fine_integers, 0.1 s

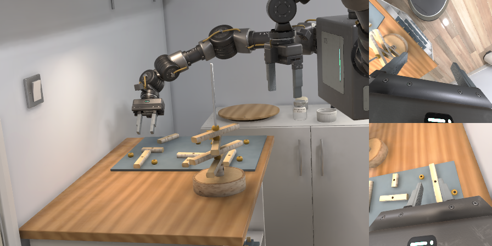R 735 -259 112, 17 69 -71, 97 -25 0, 39. L 344 261 320, 0 -1 -100, -34 94 0, 110. Base. Camera 653 1692 611, -3 -97 -24, -100 5 -8
73526,-25940,11246,-19999,-15554,-8271,3918,34406,26137,32005,5454,-30922,83,11000,0,0,0

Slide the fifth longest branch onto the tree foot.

73254,-26097,11440,-20002,-15558,-8321,3918,34074,25994,32153,5459,-30958,76,11000,1187,22,388
